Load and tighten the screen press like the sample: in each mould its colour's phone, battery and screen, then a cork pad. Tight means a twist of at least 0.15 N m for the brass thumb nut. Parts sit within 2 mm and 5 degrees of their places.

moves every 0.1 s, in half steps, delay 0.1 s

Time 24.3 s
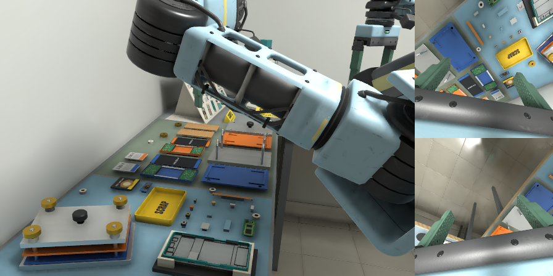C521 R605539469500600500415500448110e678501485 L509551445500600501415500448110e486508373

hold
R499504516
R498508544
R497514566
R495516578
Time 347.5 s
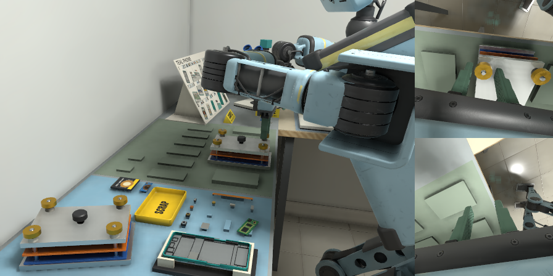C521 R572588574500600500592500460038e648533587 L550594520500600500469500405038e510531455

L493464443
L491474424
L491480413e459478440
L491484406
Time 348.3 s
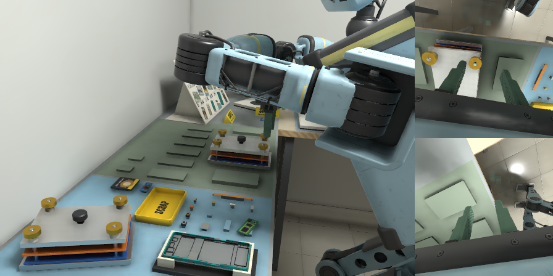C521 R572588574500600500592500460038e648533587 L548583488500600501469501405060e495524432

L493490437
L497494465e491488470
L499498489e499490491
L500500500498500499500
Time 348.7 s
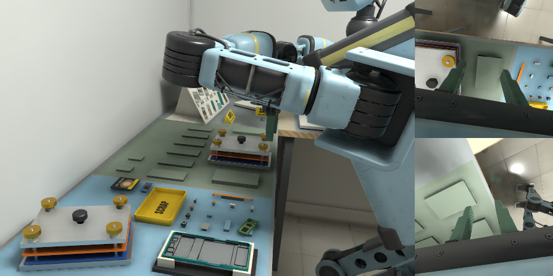C521 R572588574500600500592500460038e648533587 L546581475500600501469501405060e491522421

hold
hold
hold
hold
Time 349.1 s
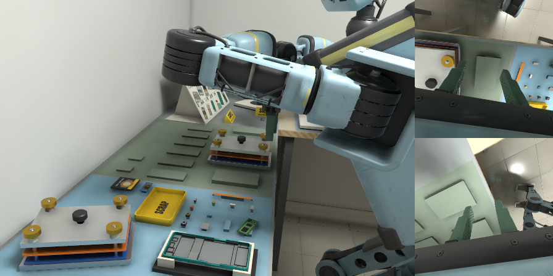C521 R572588574500600500592500460038e648533587 L546581475500600500469500405060e491522421

hold
hold
hold
hold
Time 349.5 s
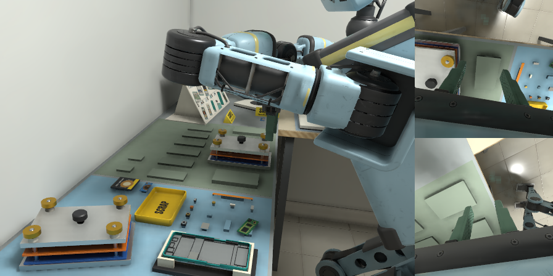C521 R572588574500600500592500460038e648533587 L546581475500600500469500405060e491522421

hold
hold
hold
hold
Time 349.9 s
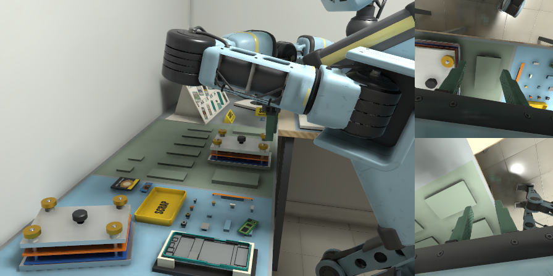C521 R572588574500600500592500460038e648533587 L546581475500600500469500405060e491522421

done
